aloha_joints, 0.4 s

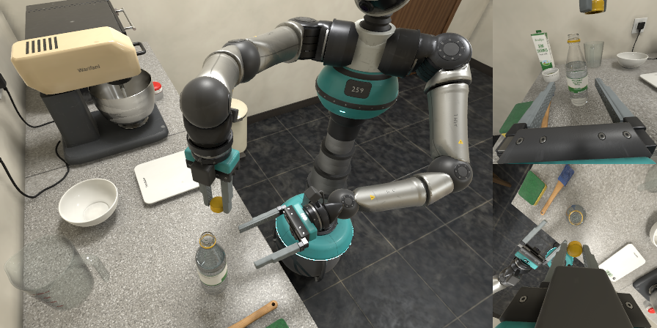R joints 100 23 -78 39 -96 106 -158, 551 -219 255, 0 1 -100, -11 -99 -1, 31. L joints 53 18 -75 84 -9 -14 -115, 549 -149 130, 65 -75 -15, -75 -66 0, 80. Torso joints 285. Camera 861 -58 725, -65 -22 -72, -32 95 1
[0.927, 0.321, -1.314, 1.461, -0.152, -0.241, -2.007, 1.00, 1.740, 0.393, -1.366, 0.675, -1.677, 1.857, -2.752, 0.38, 0.285]

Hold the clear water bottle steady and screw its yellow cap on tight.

[0.935, 0.290, -1.316, 1.422, -0.155, -0.233, -2.007, 1.00, 1.740, 0.392, -1.366, 0.671, -1.678, 1.857, -2.754, 0.01, 0.285]
